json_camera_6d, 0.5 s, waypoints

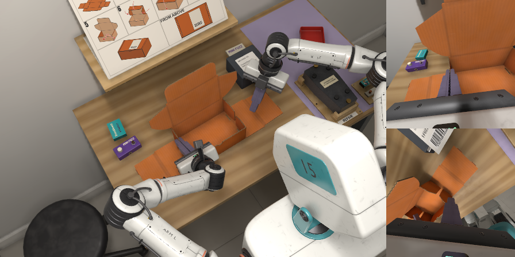R 202 -71 1394, -15 64 75, 88 43 -20, 0. L -45 47 1423, -40 -36 84, 85 -49 20, 2. Base. Camera 1341, -7 -46 -89
{"right": {"position": [0.202, -0.071, 1.394], "rotation": [0.452, -0.635, 0.627, 0.880, 0.433, -0.197], "gripper": 0.000}, "left": {"position": [-0.045, 0.047, 1.423], "rotation": [-0.341, -0.794, -0.504, 0.849, -0.489, 0.197], "gripper": 0.002}, "base": [0.000, 0.000, 0.000]}

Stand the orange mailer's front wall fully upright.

{"right": {"position": [0.254, -0.117, 1.435], "rotation": [-0.001, -0.809, 0.587, 1.000, 0.010, 0.015], "gripper": 0.000}, "left": {"position": [-0.043, 0.054, 1.429], "rotation": [-0.340, -0.797, -0.498, 0.850, -0.488, 0.199], "gripper": 0.000}, "base": [0.000, 0.000, 0.000]}
